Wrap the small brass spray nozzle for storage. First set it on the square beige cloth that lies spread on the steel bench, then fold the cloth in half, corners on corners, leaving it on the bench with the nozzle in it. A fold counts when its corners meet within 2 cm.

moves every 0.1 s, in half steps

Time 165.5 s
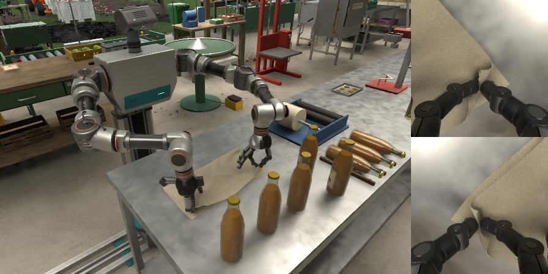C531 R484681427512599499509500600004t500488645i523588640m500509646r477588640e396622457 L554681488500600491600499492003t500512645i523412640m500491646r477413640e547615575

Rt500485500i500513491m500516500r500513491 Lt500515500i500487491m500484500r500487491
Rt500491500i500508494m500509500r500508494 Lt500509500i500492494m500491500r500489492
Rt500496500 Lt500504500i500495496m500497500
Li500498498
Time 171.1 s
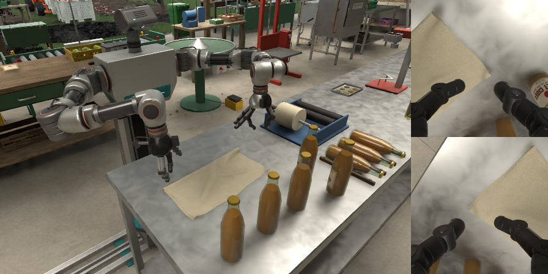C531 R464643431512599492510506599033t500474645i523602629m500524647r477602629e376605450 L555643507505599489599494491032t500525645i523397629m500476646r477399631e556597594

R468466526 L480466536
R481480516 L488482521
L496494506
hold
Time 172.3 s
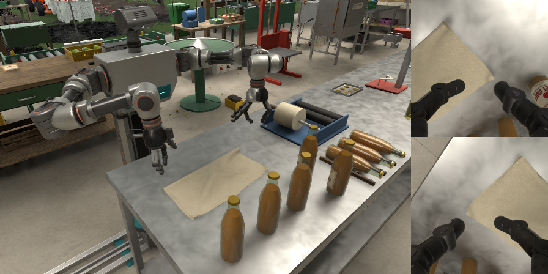C531 R461639433512599493510505599033t500474645i523602629m500524647r477602629e372603450 L552640511504599490599495491032t500525645i523397629m500476646r477399631e557595599

hold
hold
hold
hold
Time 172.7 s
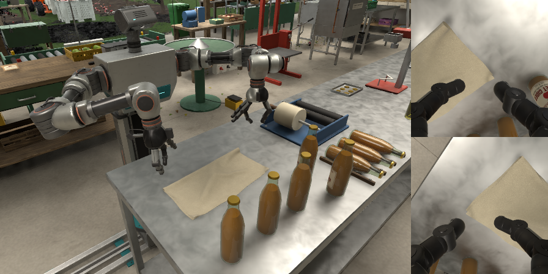C531 R461639433512599493510505599033t500474645i523602629m500524647r477602629e372603450 L552640511504599490599495491032t500525645i523397629m500476646r477399631e557595599

done
